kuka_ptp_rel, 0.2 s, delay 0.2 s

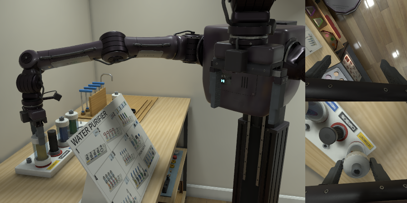R joints 97 19 123 32 77 33 -138, 597 -498 915, 0 0 -100, 8 100 0, 60. L joints 158 29 -139 99 -78 53 140, 462 221 1178, 0 0 -100, 0 100 0, 110. Torso joints 708. Base. Camera 925 478 1363, -64 -70 -32, -73 68 -2

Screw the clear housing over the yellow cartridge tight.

R: PTP_REL {A1 -0.18, A2 0.43, A3 0.73, A4 -0.73, A5 -0.09, A6 0.70, A7 0.68}
R: GRIP(19.8)
